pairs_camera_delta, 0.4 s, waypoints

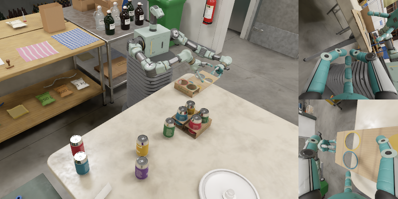R 426 -213 1921, 66 48 58, -72 63 29, 142, tips 0 -82 147, 71 41 147, -71 41 146. L 548 -199 2102, -67 63 -39, -14 -63 -76, 9, tips 0 13 147, 11 -6 146, -11 -6 146. Base. Camera 2012, 5 -78 -63

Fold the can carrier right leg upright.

R: position x=+7 y=+0 z=+10 rotation rx=+1.6 ry=+2.7 rz=-0.8 thumb thumb_x=+0 thumb_y=+0 thumb_z=-1 index index_x=+0 index_y=+0 index_z=+0 middle middle_x=+0 middle_y=+0 middle_z=+0 | L: position x=+0 y=+0 z=+0 grip=+1 thumb thumb_x=+0 thumb_y=+0 thumb_z=+0 index index_x=+1 index_y=+0 index_z=+0 middle middle_x=+0 middle_y=+0 middle_z=+0 | base forward=+0 left=+0 turn_left=+0.0
